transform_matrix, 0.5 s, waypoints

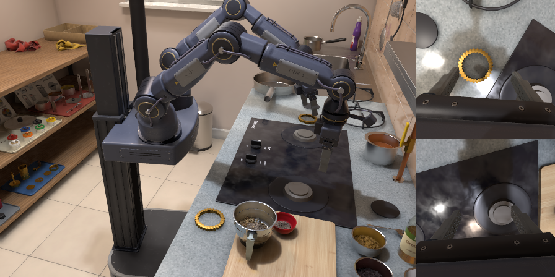R 600 -375 117, 0 0 -100, -33 -94 0, 89. L 630 92 67, 28 5 -96, 24 -97 2, 93. Base. Camera 345 -1238 652, -8 87 -49, 99 10 1
right matrix: 0.944 -0.329 0.003 0.600 -0.329 -0.944 0.003 -0.375 0.002 -0.004 -1.000 0.117; gripper: 0.089
left matrix: 0.929 0.236 0.284 0.630 0.232 -0.971 0.049 0.092 0.288 0.021 -0.957 0.067; gripper: 0.093
base: 0.000 0.000 0.000

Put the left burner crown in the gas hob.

left matrix: 0.861 0.473 0.188 0.635 0.463 -0.881 0.098 0.113 0.212 0.003 -0.977 0.064
